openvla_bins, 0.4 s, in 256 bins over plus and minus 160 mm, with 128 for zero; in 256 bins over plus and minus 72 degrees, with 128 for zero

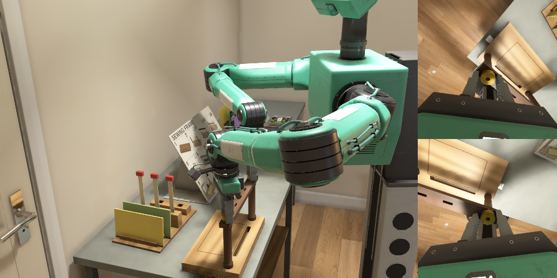R 140 116 1404, 3 94 34, -17 -33 93, 36. L 50 206 1167, 5 93 35, -22 -33 92, 36. Base. Camera 802, -3 -94 -35

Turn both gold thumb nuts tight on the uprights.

128 128 128 125 48 99 84 128 128 128 124 49 99 86 128 128 128
